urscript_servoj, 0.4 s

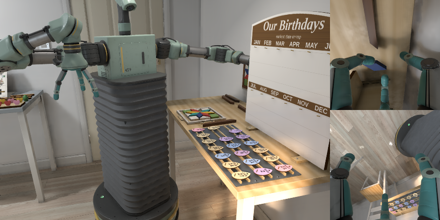R joints 99 80 -70 139 -118 137 101, 275 -353 258, 0 0 -100, 0 100 0, 142, tips 0 -82 147, 71 41 147, -71 41 147. L joints 71 65 -75 74 -128 99 67, 504 532 61, 5 1 -100, 0 100 1, 59, tips 0 46 146, 29 -17 135, -28 -17 135. Torso joints 313. Base. Camera 1195 -625 468, -76 57 -31, 60 80 -4
servoj([1.7325, 1.4037, -1.2251, 2.4228, -2.0625, 2.3897, 1.7552]) # right
rq_move(0) # right
set_thumb([0.000, -0.082, 0.147]) # right
set_index([0.071, 0.041, 0.147]) # right
set_middle([-0.071, 0.041, 0.147]) # right
servoj([1.2330, 1.1412, -1.3063, 1.2871, -2.2405, 1.7324, 1.1683]) # left
rq_move(149) # left
set_thumb([0.000, 0.046, 0.146]) # left
set_index([0.029, -0.017, 0.135]) # left
set_middle([-0.028, -0.017, 0.135]) # left
set_torso([0.313])
set_base([0.000, 0.000, 0.0000])

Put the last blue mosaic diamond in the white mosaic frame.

servoj([1.2470, 1.1770, -1.3440, 1.3675, -2.2294, 1.7056, 0.8765]) # left
rq_move(175) # left
set_thumb([0.000, 0.032, 0.139]) # left
set_index([0.024, -0.013, 0.131]) # left
set_middle([-0.024, -0.014, 0.131]) # left
